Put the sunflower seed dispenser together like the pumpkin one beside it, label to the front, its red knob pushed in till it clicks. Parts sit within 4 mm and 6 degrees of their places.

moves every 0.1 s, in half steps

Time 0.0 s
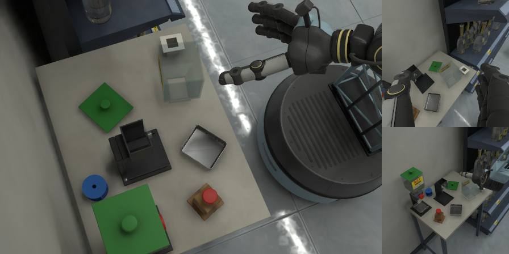C571 R547679357421554528544519588152t500408676i530590678m500590678r470590678e649540366

hold
R490494494t500503500i500497500m500497500r500497500
R476484485498502500500t500507500i500493500m500493500r500493500
R456476477489508505500t500510500i500490500m500490500r500490500
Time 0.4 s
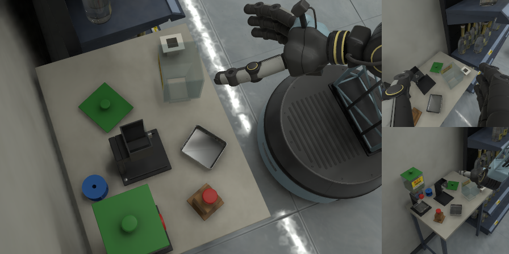C571 R543677355421554528545521587148t500413677i530585679m500585679r470585679e649540366

R437470473477516509500t500510499i500490499m500490499r500490499
R420470472466524512500t500509499i500490499m500490499r500490499
R410472475456530516500t500507500i500490500m500490500r500490500
R405478478449534517500t500507500i500490500m500490500r500490500
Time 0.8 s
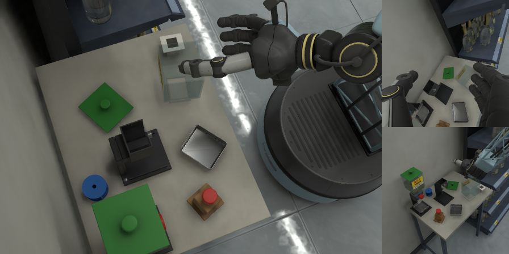C571 R525670349421554529558548566125t500423676i530571678m500571678r470571678e644542364

R405488480443536519500t500507500i500489500m500489500r500489500
R406496484440540515500t500507500i500489500m500489500r500489500
R409504485439542509500t500508499i500489500m500489500r500489500
R415512484437542503500t500508499i500489500m500489500r500489500
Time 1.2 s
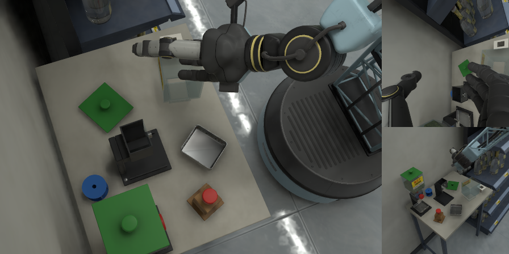C571 R505671345425560528566573518103t500432676i530558678m500558678r470558678e632546362

R418520483438544499500t500509499i500488500m500488500r500488500
R424526482440546497500t500509500i500489500m500489500r500489500
R428532479443548494500t500510500i500495500m500495500r500495500
R433536476445550490500t500511500i500496500m500496500r500496500
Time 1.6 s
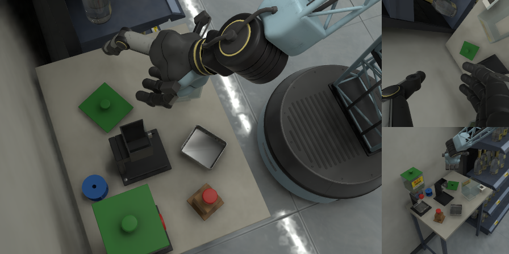C571 R489677341437574524564567461082t500442676i530547678m500547678r470547678e618554361

R437542475448550487500t500510500
R440548470452550486500t500500501i500499500m500499500r500499500e415556523
R446554467455552483500t500510500i500493500m500493500r500493500e412566521
R451558464459552480500t500502500i500499500m500499500r500499500e415574513
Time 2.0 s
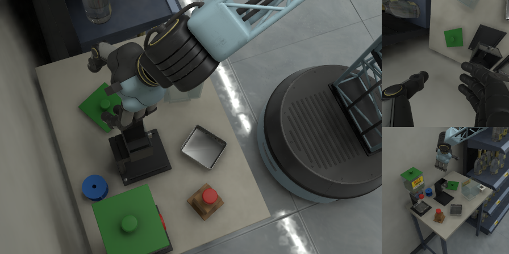C571 R477689334455588517545539419070t500450676i530543678m500543678r470543678e600566365

R454562459465550479500t500504500e415582506
R462566455469548478500t500502500
R465570454473544477500
R469572453478534476500e432600478
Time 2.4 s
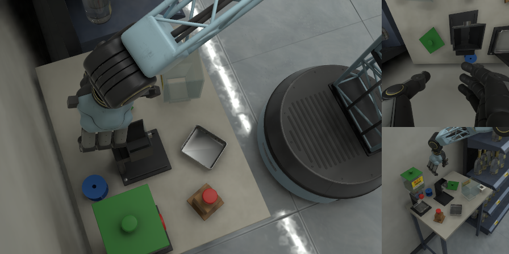C571 R469703324476597509517513402069t500452676i530545678m500545678r470545678e582585365

R473576451484522475500e440606458
R478576447489512476500e451608443
R483574449491504477500e462608439
R487574448492500481500e467610444
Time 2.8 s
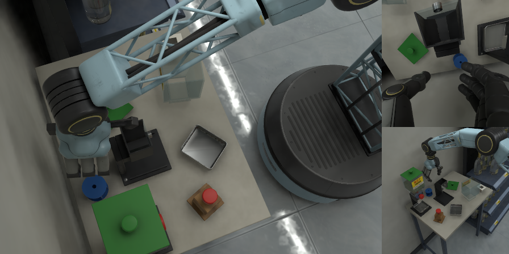C571 R465720312495600502510503401069t500452676i530545678m500545678r470545678e571609354

R490578445493498487500e472608455
R492580444496498493500e479604468
R496574452e483588471
R498566462500500500500e492570475
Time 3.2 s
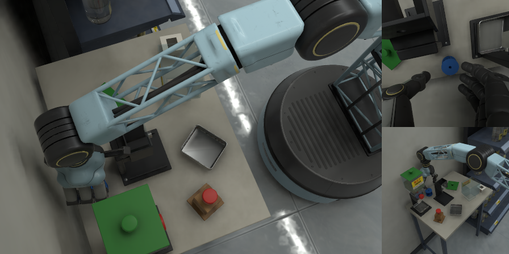C571 R463737301500600500511500401069t500453676i530545678m500545678r470545678e566632345

R500552473e496550482
R501538485e498530490
R501520494e500512498
hold
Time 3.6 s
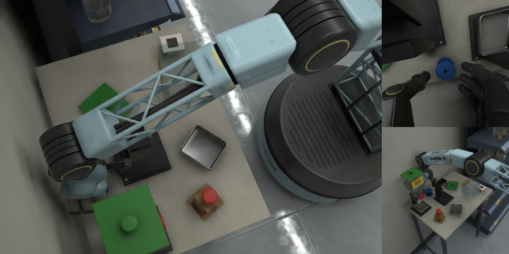C571 R464744298500600501511501401069t500453676i530545678m500545678r470545678e565641342

hold
R500502502
R498520500498500500500
R498538498
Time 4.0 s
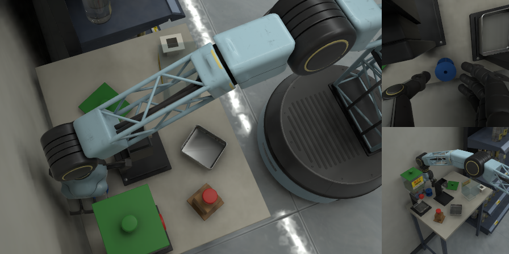C571 R463747298500600500511500401069t500453676i530545678m500545678r470545678e565642343

R498546498
R500542498t500502500i500498500m500498500r500498500
R500534500t500505500i500495500m500495500r500495500
R500522500t500509500i500492500m500492500r500492500
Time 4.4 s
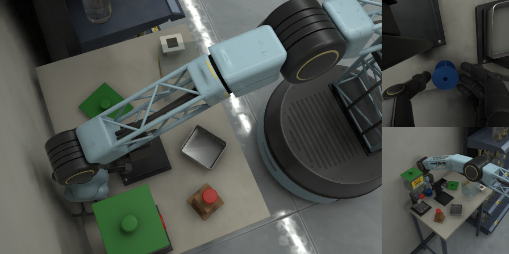C571 R463755298500600500511500401064t500455676i530542678m500542678r470542678e564649342

R500512500t500511500i500489500m500489500r500489500
Rt500502500i500499500m500499500r500499500
Rt500506499i500497500m500497500r500497500
Rt500503500i500498500m500498500r500498500
Rt500502500i500499500m500499500r500499500
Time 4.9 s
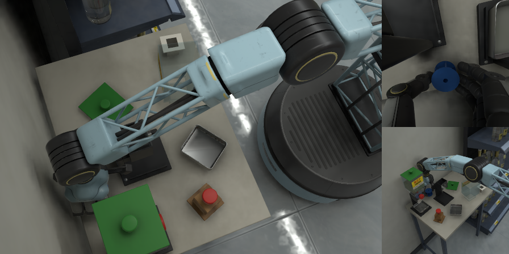C571 R463756298500600500511500401049t500463676i530535678m500535678r470535678e564650342

Rt500506499i500497500m500497500r500497500
Rt500502500i500499500m500499500r500499500
R500498500
R500492500t500506499i500497500m500497500r500497500
